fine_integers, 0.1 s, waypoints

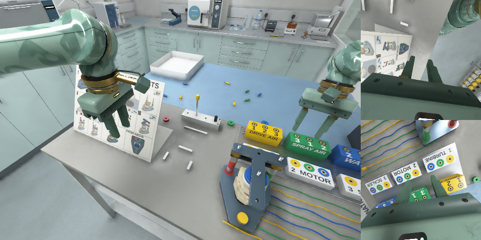R 473 -394 169, -21 14 -97, 57 82 0, 50. L 425 157 230, 0 0 -100, -93 36 0, 32. Base. Head 0 42. Camera 138 0 515, 74 0 -67, 0 -100 0
47264,-39434,16852,-8647,-27652,-1037,4965,42459,15689,23003,17715,-25926,-27,3201,0,0,0,-4,7324

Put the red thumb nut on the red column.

47256,-39466,16841,-8655,-27660,-1026,4965,42438,15640,23014,17591,-25991,-40,3201,344,625,130,16,7341
